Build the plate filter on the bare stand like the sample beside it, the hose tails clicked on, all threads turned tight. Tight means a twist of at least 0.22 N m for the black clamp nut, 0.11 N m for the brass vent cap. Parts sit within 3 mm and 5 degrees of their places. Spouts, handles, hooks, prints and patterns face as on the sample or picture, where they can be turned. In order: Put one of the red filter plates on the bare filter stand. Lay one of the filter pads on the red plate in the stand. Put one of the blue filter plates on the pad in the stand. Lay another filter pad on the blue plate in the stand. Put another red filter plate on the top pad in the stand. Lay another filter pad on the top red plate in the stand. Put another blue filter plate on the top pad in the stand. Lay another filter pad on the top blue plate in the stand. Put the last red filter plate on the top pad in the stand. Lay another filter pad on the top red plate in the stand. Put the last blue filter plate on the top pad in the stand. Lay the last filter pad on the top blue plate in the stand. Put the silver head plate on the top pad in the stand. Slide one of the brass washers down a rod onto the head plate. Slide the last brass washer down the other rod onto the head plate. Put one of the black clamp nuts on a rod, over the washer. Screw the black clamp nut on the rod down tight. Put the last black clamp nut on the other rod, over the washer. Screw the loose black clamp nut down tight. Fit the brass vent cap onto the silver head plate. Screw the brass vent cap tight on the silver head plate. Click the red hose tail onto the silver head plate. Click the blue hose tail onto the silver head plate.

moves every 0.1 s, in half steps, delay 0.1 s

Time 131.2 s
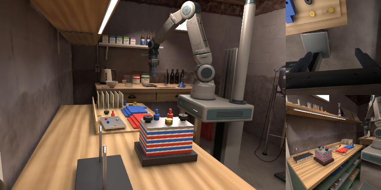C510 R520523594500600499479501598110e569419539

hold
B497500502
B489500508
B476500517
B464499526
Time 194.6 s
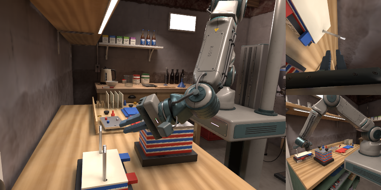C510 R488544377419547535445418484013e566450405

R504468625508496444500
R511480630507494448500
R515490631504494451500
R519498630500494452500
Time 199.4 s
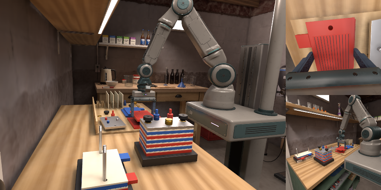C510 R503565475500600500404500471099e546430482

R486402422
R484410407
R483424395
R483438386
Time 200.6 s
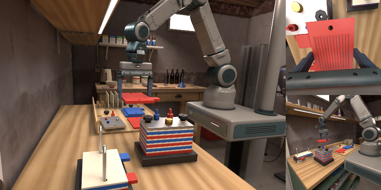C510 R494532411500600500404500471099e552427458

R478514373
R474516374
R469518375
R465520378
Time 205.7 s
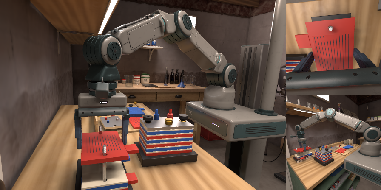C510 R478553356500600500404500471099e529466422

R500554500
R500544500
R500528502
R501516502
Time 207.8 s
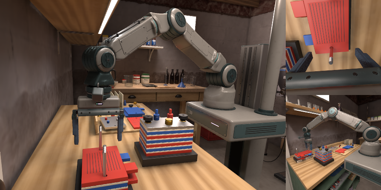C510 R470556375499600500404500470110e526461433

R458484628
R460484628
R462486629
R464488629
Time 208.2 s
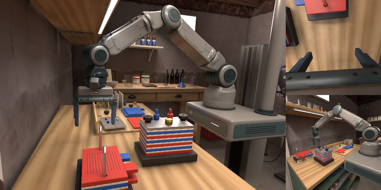C510 R461553401500600499404500470110e524454449

R466488630
R467488630500502500500
R467488630
R469488630500500502500
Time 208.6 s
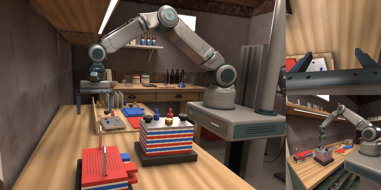C510 R454550428500600499404500471110e523451464

R471490631
R473490631
R475490632
R477490632
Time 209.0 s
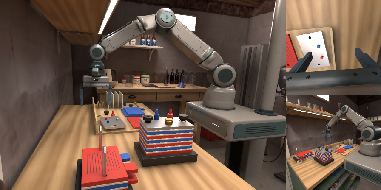C510 R448548455499600499404499471110e523450478

R479490633500500502500
R481490633
R483490634
R485490634
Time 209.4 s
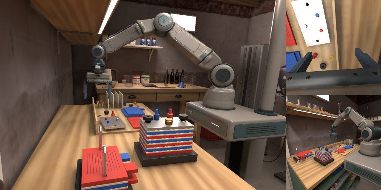C510 R444546482499600498404498471110e524452491

R487492633500502502500
R491490634
R493490634501500502500
R495492635
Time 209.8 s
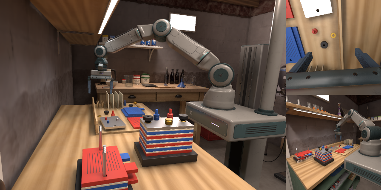C510 R441544509498600497404497471110e525456503

R498494633
R499492634
R502492632501500502500
R504494623
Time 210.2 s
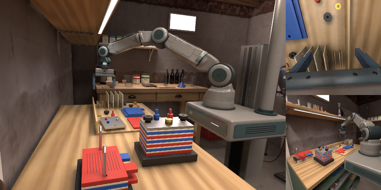C510 R440542537497600498404497471110e524465514

R508498607501500502500
R507502578
R504504549
R503502521
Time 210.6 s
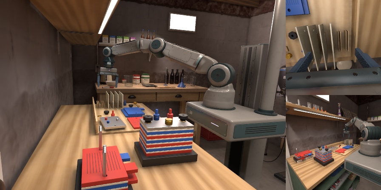C510 R441542559496600498404495471110e523477523

hold
hold
hold
hold
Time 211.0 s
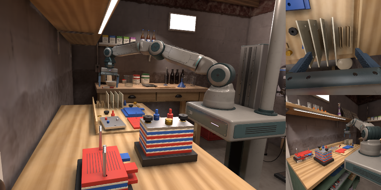C510 R442542562496600499404495471110e523479524

hold
R498504500510502502460
R496508501521502505460
R496512501537500507460
R496516501549500510500
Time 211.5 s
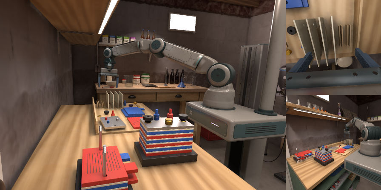C510 R441543562494600505404496472110e524475522

R494518500559500513500
R494518499559502513460
R494518499547500510460
R496520499533500506460
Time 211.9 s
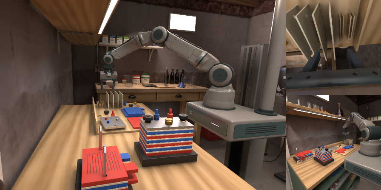C510 R440547562487590541404499471068e524461509

R498526501517500504476
R498530500
R500530500
R502526500
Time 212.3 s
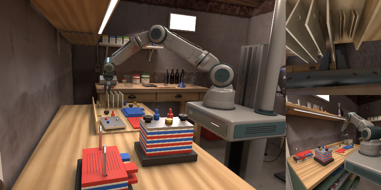C510 R439552562483582555404500471015e520461501

R500516500
hold
hold
hold
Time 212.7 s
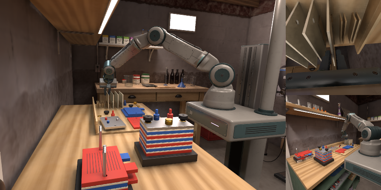C510 R439556562483582555404500471015e519463501

R500500500500500500485
hold
hold
hold
R500498500
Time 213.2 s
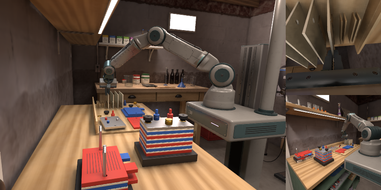C510 R439556562483582555404500471003e519463501

R500484500
R500468500
R500450498
R502438490
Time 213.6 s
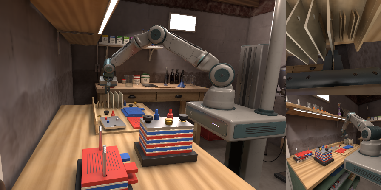C510 R439551562484582555404500471003e520462501

R509430463504498501500
R519432433506498500500
R527440402508498502500
R529448384507498504500
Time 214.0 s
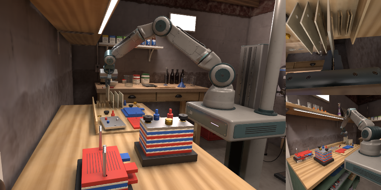C510 R442538553482580557405500470003e525452495

R532458374509498506500
R532464372508498508500
R531472370508498510500
R531476370507498512500e544462431
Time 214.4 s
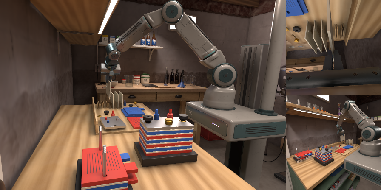C510 R448529527477576561405497468003e533439478

R529480369507498514500
R529482369506498516500
R529486369503498519500
R529488367503498521500
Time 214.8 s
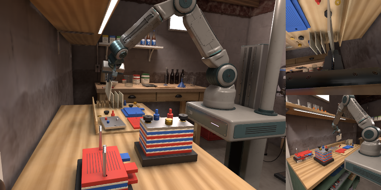C510 R455525497466569564407486466003e545431460

R529492367502498523500
R527494367500498525500
R527496367498498526500
R527496367497496528500
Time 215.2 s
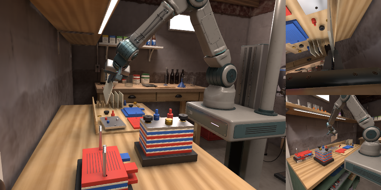C510 R461524473455562564411472464003e550429451

R525500366497496530500
R526504364494494532500
R526504364492494533500
R527506367487494534500
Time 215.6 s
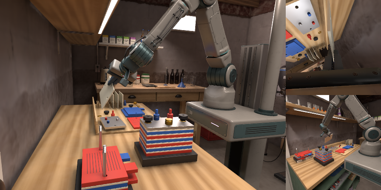C510 R466524445440553560421453462003e556430440

R527508367485494535500
R526510364484494537500
R526512364482494539500
R528514365480494538500
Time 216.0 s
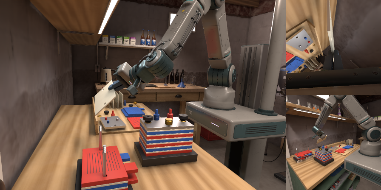C510 R472525418425541552437430465003e560435427

R529516367476492537500
R529518367474492537500
R529522367474492539500
R529524367472492538500
